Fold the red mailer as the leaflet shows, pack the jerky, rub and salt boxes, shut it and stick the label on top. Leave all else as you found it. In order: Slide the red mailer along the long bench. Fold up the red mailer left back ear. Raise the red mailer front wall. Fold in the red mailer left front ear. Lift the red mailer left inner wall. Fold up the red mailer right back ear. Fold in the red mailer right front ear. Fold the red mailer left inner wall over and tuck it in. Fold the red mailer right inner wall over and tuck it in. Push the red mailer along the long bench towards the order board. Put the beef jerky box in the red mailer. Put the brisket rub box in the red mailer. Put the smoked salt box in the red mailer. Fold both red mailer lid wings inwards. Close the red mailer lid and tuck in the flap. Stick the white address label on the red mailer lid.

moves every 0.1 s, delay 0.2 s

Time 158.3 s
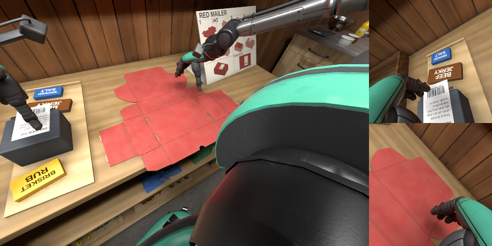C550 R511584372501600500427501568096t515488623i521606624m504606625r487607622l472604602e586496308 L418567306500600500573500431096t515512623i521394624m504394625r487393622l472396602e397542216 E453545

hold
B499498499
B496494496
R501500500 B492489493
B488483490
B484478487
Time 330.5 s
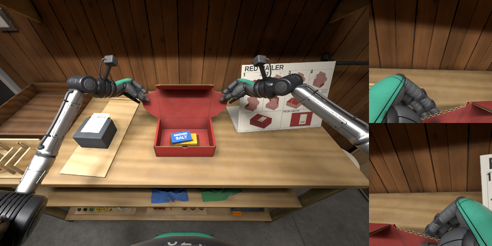C547 R536591367430571505513506599000t515538625i521553626m504554626r487556622l472553610e609567267 L461590366570571507515495401003t515465624i521446626m504448626r488446622l472447609e409589264 E500545

Lt501491497i500503498m501504498r500502499
Rt501513496 Lt501489496i500504498r500502499
Rm501497499 Lt501489496i500505498m501506497r500502499l501501500
Ri500491497 Ll501502500
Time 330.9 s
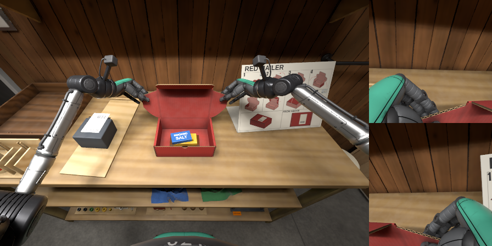C547 R536591367430571505513506599000t515540625i521553626m504555625r487556622l472550609e609567267 L461589366570571507515495401000t515463624i521448625m504448626r488446622l472449610e409589264 E500545

hold
R500500498500506499500 L501499498500495500500
R499500495500515499500 L501499495500486501500
R499500492500521499500 L502499492500479501500
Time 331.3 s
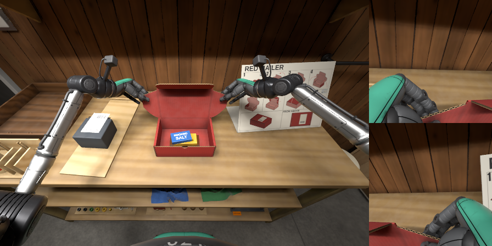C547 R536591367430571506514506599000t515540625i522553626m504555625r487556622l472550609e609567266 L461590366570571507516495401000t515462624i521449625m505448626r487447622l473451610e409589264 E500545

R499500492500523499500 L503500491500477501500
R498501491501523499500 L504500490501477501500
R496501489501524499500 L506500489501477501500
R492501485501524499500 L510501485501476501500
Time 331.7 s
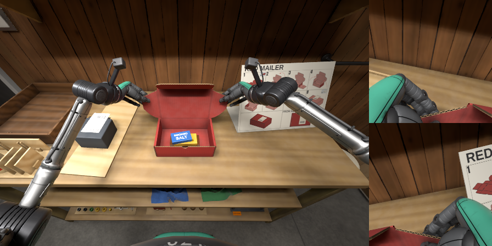C547 R536591365436572527543504590000t515539625i522552626m505555625r487557622l472550609e610569264 L461589364563572528545496411000t515463624i521450624m505448626r487445622l473452609e411593259 E500545

R486502480501524499500 L516501480501476501500
R480503477502523500500 L522502477503477500500
R476504479504522501500 L526504479505478500500
R475507480508519501500e470522507 L525507481508481500500
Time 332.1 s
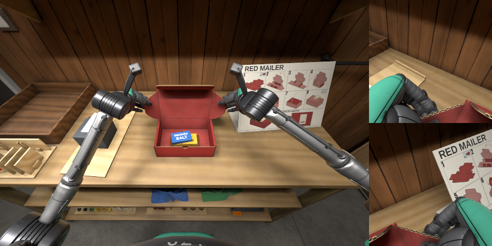C547 R534591360449572547569502573000t515540625i522553626m505555625r487556622l472550609e604577264 L464589359550572548570498429000t515462624i521449625m505448625r487446622l473452609e420599254 E500545

R478512480513514500500t501511496m500499500 L522511481513487500500
R485516479518508498500 L515515479518493501500t499490497m500503499
R492520478521502497500 L508520477521498503500e481503462
R497523480522499496500 L503523478522502504500e472498463
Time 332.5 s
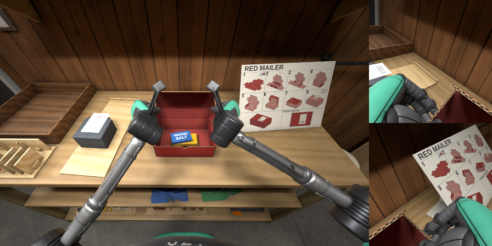C547 R526593350466561572587492548000t518541625i522558627m505554625r487554621l472550609e592586265 L472591350532561572588508454000t518462624i522444626m505450625r488448621l473452609e431604247 E500545

R499525483522498496500t497509497m500498499 L502525481522503504500e474496468
R499527485522497496500 L501528483522503504500t497492497m500503499e480495476
R500529486522497495500 L501530485521503504500e484495484
R499524489517498496500 L502524489516503503500
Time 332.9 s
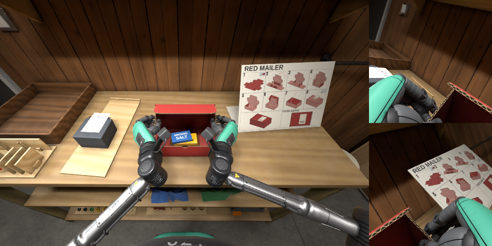C547 R526600342469535589587472541000t518541625i522558627m505553625r487554621l472550609e595590256 L472598342528535589588528461000t518461624i522444626m505450625r488448621l473452609e422604232 E500545

R498513495 L503513495508503502500
Lt496492497
hold
hold
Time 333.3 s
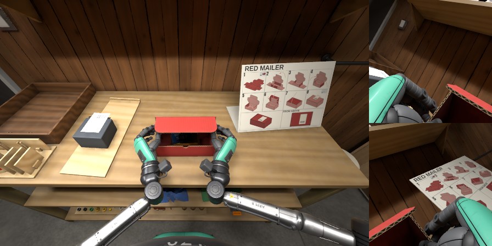C547 R526606338469517593585461536000t518540625i522558627m505552624r487554621l472550609e594592252 L472605338529518594586539466000t518461624i522444626m504450625r488448621l473452609e417603228 E500545

Rt498505498i499493498
Rt501500500i500499500
Rt500499500i500501500m500501500r500501500l500501500
Rt500498500i500501500m500502500r500502500l500502500
Rt499497500i500501499m500503500r500503500l500503500 Lt495492497i499511496
Rt500497500i500502499m500503500r500504500l500504500
Rt499492500i500509499m500509501r500509500l500511500
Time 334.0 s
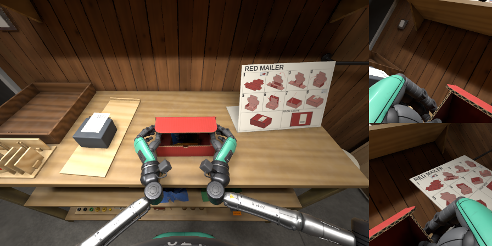C547 R526607338468518593585461536003t518539625i522560628m505553624r487555621l473550609e594592252 L472605338530518594586539466000t517462624i522444626m504450625r488448621l473452609e417603228 E500545

Rt498490499i499509497m500512501r500510501l499513500
Rm500509501r500508501l500509500
Ri499500499l500508500
Rt499498500
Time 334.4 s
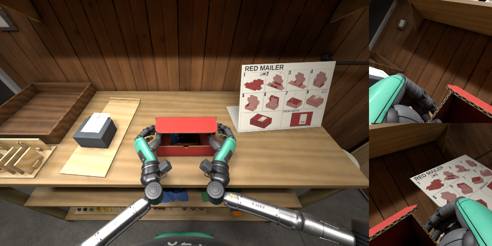C547 R526607338468518593585461537021t517530625i521569626m504564625r487565621l472563609e594592252 L472605338530518594586539466000t517462624i522444626m504451625r488448621l473452609e417603228 E500545

Ri500497501l500504500
R501496488i500498500
R503488465500500499500e513495487
R508476454497503492500e519491484
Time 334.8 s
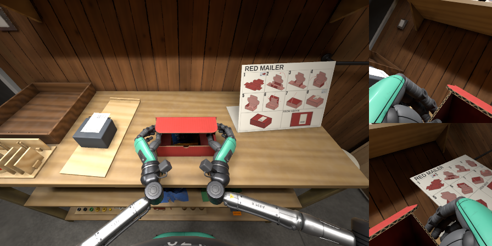C547 R526607337468519593585461537025t515527624i521567626m504566625r487567622l473568609e595592252 L472605338530518594586539466000t517462624i522444626m504451625r488448621l473452609e417603228 E500545

R513462460493507482500e518489489
R508456474490507477500e510492498
R495459486488504476500e498499507
R478466500487499479500e482509518 Lt494491497m500501499
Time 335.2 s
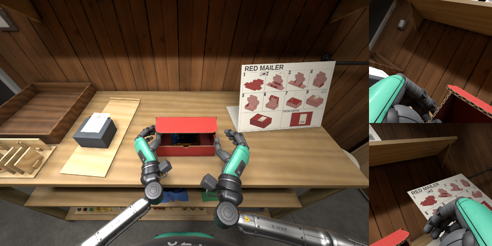C547 R530594320478530593579449535024t515527624i521567625m504566625r487567622l472569609e601589246 L472605338530518594585539466000t517462624i522444626m504451625r488448621l473452609e417603228 E500545

R460475513486493484500e467515529
R449481520484490487500e456516535
R445483521484489488500e450511538
R453486520484485489500
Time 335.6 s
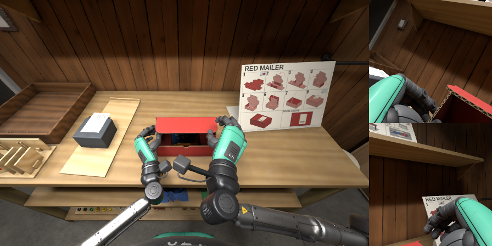C547 R518582322486553583560438550024t515527624i521567625m504566625r487567622l472569609e594591254 L472605338530518594585539466000t517462624i522444626m504451625r488448621l473452609e417603228 E500545

R468491517485478490500
R481495514486473493500 L501502500
R488497512487472495500
R490498512487472495500e525478511 Li498511496m499500500
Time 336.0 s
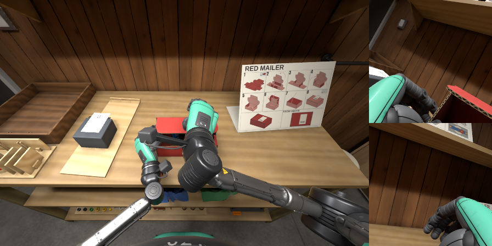C547 R500578329478574564533444576024t515527624i521567625m504566625r487567622l473569609e580593267 L472605337530518594586539465000t517463624i522445626m504451625r488448621l473452609e418603228 E500545

R490499512487472496500e524475513
R493499509489478497500e517481510
R498499505495489499500
hold
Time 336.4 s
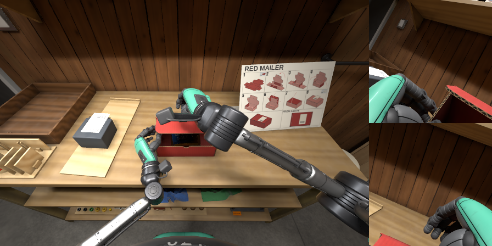C547 R495578333463586536495460591024t515527624i521567625m504566625r487567622l472569609e588584272 L472605338530518594585539465000t516463624i521445626m504451625r488448621l473452609e417603228 E500545

hold
hold
R495506503t500494500i500506500m500506500r500506500l500506500
R491512505t500489500i500511500m500512500r500511500l500512500
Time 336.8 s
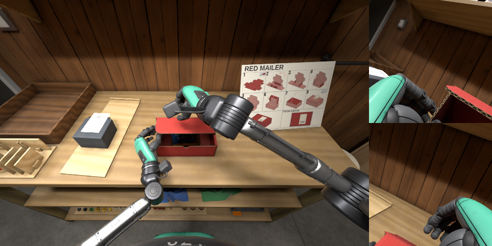C547 R494578333462587531489462592024t515527624i521567625m504566625r487567622l472569609e590582273 L472605338530518594585539465000t516463624i520445626m503451625r488448621l473452609e417603228 E500545

R492514504t500484500i500516500m500516500r500515500l501513500
R497514502t500486500i500514500m500514500r500513500l501510500
R499508501r500509500
Rl500504500
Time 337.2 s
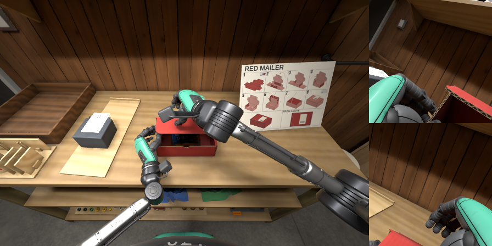C547 R492582334462587531489462592044t515517624i521577625m504577625r487577622l473579610e588584273 L472605337530518594585539465000t516463624i520445626m503451625r488448621l473452609e417603228 E500545

R500500500l499504500
hold
Lt496493497i500508497
Rl500501499 Lt499498499i500503499
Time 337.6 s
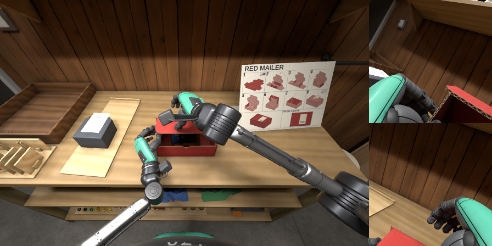C547 R491584335462587531489462592062t515508624i521586625m504585625r487586622l473588610e588585272 L472605338530518594585539465000t516463624i520445626m503451625r488448621l473452609e417603228 E500545

Rl500502499 Lt500501500i500499500m500499500r500499500
Rl500500499 Lt500501500i500499500m500498500r500498500l500498500
Rl500499500 Lt499502500i500498500m500497500r500497500l500497500
Lt499503500i500498500m500497500r500497500l500496500
